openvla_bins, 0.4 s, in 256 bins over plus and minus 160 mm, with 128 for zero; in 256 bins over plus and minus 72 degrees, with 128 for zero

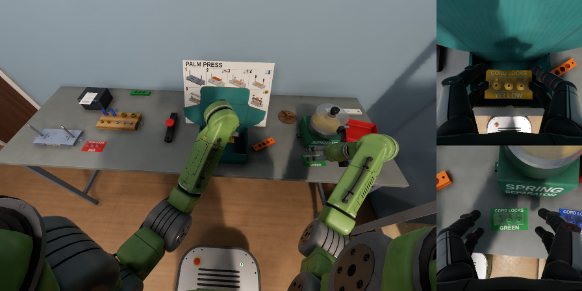R 437 36 742, -2 12 99, 100 -3 2, 98, tips 18 -57 147, 18 57 147, -18 57 147, -18 -57 147. L 18 -62 718, 4 3 100, 100 6 -4, 72, tips 18 44 147, 18 -44 147, -18 -45 147, -18 44 147. Base. Head 3 54. Camera 697, 0 -58 -81

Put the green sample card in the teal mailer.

127 132 154 128 128 128 155 128 132 128 128 123 128 128 123 128 128 133 128 129 144 178 128 129 129 146 128 128 128 128 128 128 128 129 127 128 128 128 128 128 128 128 128
